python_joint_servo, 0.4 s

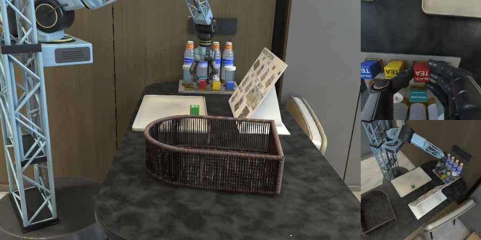R joints 39 62 50 95 -55 48 -114, 774 -48 69, 3 7 -100, -84 54 1, 33, tips 0 -28 176, 30 22 177, 0 29 178, -30 22 177. Torso joints 509. Base. Camera -353 -1631 523, 50 80 -33, 85 -53 2
arm.servo_j([0.675, 1.083, 0.870, 1.665, -0.965, 0.845, -1.994])
arm.gripper.move(0.033)
arm.move_thumb(0.000, -0.028, 0.176)
arm.move_index(0.030, 0.022, 0.177)
arm.move_middle(0.000, 0.029, 0.178)
arm.move_ring(-0.030, 0.022, 0.177)
torso.move(0.509)
base.move(0.000, 0.000, 0.000)

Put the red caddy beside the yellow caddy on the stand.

arm.servo_j([0.646, 1.110, 0.868, 1.602, -0.930, 0.930, -2.025])
arm.gripper.move(0.019)
arm.move_thumb(0.000, -0.023, 0.175)
arm.move_index(0.030, 0.023, 0.178)
arm.move_middle(0.000, 0.022, 0.176)
arm.move_ring(-0.030, 0.023, 0.178)
